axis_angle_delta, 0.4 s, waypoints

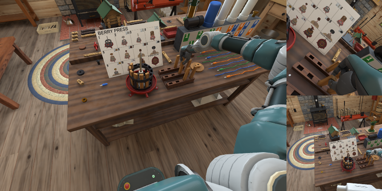R 636 -445 134, 0 0 -100, 99 13 0, 1, tips 15 35 124, 16 57 125, 6 44 70, -10 40 62, -21 39 56. Base. Camera 123 -27 629, 55 -17 -82, -29 -96 0

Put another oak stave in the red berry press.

position: -0.1 0.4 3.7; rotation: 0.16 0.15 0.98 0.5; gripper: 0.0; thumb: 0.1 1.0 -0.3; index: 0.1 -0.9 -0.3; middle: 0.0 0.0 -0.4; ring: 0.0 0.1 -0.4; little: 0.0 0.0 -0.2
base: 0.0 0.0 0.0
